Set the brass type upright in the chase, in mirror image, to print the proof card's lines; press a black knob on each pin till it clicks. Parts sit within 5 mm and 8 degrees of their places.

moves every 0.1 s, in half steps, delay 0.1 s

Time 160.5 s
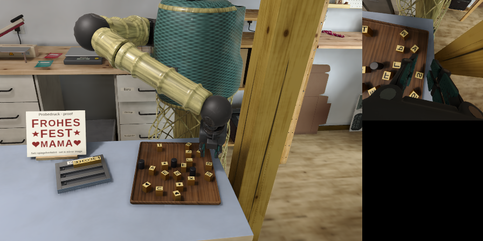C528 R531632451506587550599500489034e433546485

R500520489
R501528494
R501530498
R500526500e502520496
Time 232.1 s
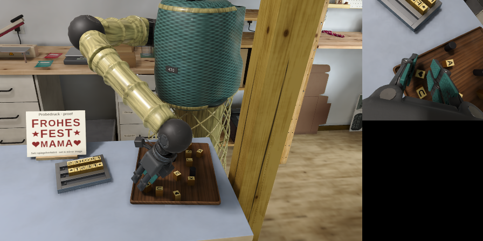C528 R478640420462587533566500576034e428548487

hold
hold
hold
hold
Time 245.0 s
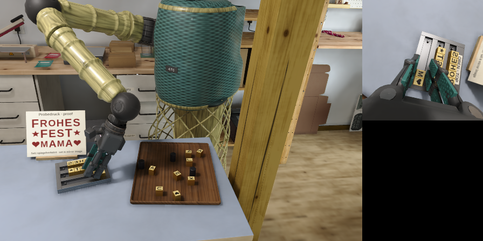C528 R437640430454587481462500592026e385534512

R505468502500504500508e499484506
R530454507500516500500e518482493
R560452513500530500500e541480476
R592458519500540500500e567484457
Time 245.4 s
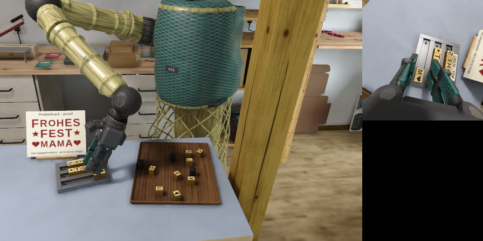C528 R441632431453587484469500595034e389530511

R614470524500548500500e582494447
R622484525502550501500e591504442
R620496524502548501500e590516444
R606508522500542500500e578524451
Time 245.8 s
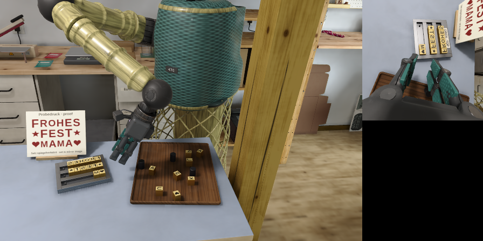C528 R465627436450587502504500600034e408530499

R585518520500534500500e563526462
R550524511500522500500
R518524504501510498500
R502516501501504498500
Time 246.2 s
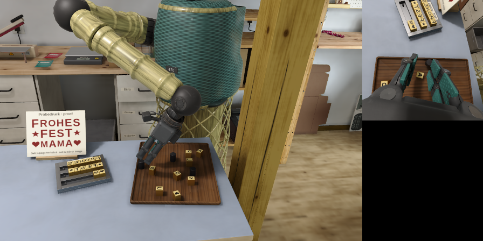C528 R480631439451586512525500597034e417535493

hold
R500502500
hold
hold
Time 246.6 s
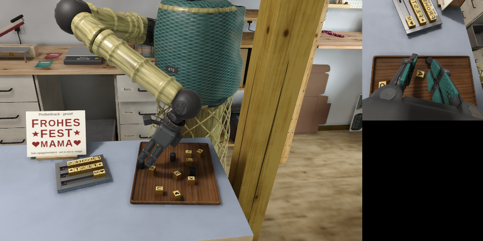C528 R480632439452587513526500597034e417535493

hold
hold
R502508505500502500500
R503518508500504500500
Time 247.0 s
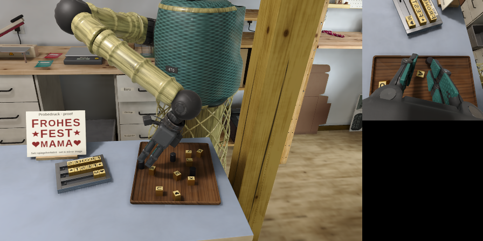C528 R480633439452587513526500596034e417535493

R502526505e500518496
R502528501e501524494
R500526500
R500520500
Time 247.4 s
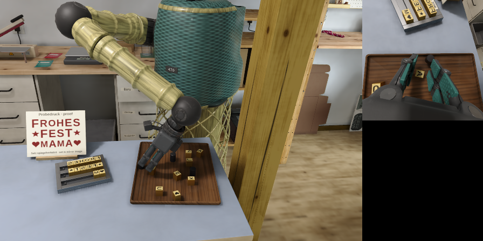C528 R481639440452587514528500596034e417539492

R502510501
hold
hold
R500500500500500500466
hold
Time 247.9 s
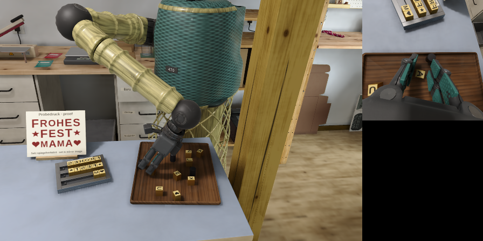C528 R481640440452587514528500596034e417540492

hold
hold
hold
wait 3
R500484500
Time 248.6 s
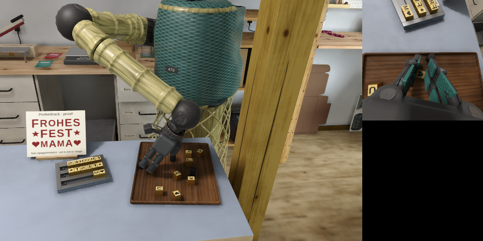C528 R481640440452587514528500596021e417540492

R498466499
R492450499500494500500e488472512
R478444495500486500500e477468518
R441452485500474500500e456462531
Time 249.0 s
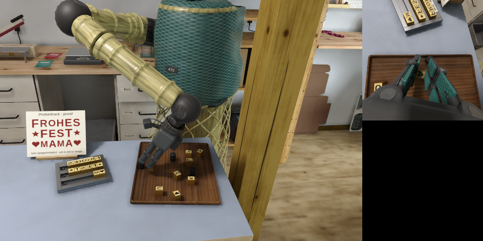C528 R480632440452587512524500597021e415534494

R407464477500464500500e433466543
R389478473500458500500e421474551
R381488472500456500500e417480555
R380498469500456500500e416488557
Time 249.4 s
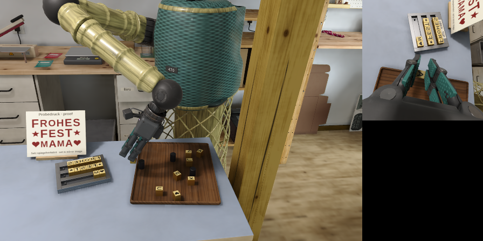C528 R459626435450587499497500600021e399528505

R386504472500458500500e418496558
R399514475497462501500e429504552
R423522481497468501500e445510541
R456524490500480500500
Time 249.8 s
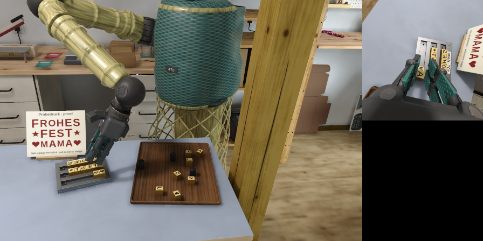C528 R436628429453587484467500594021e384529516

R486522496500492500500
R501514498
R503506499
R500502500
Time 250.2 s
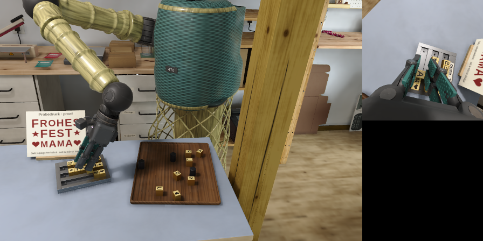C528 R432632428454587481461500592021e382530516

hold
hold
hold
R502504501
R500512500
